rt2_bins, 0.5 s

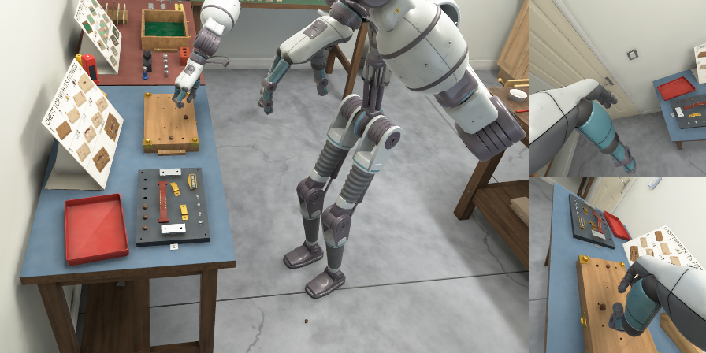R 549 -375 907, 11 -11 -99, 87 49 4, 12, tips 24 35 133, 26 82 135, 8 54 93. L 646 427 1415, 0 0 -100, -100 0 0, 119, tips 21 14 152, 30 -130 154, 6 -130 154. Base. Camera 1181 1108 1906, -45 -63 -64, -86 51 10

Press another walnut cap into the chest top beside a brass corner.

0 127 128 127 188 159 126 229 128 128 128 128 128 128 128 128 128 128 128 128 128 128 128 0 128 128 128 128 128 128 128 128 128 128 128 128
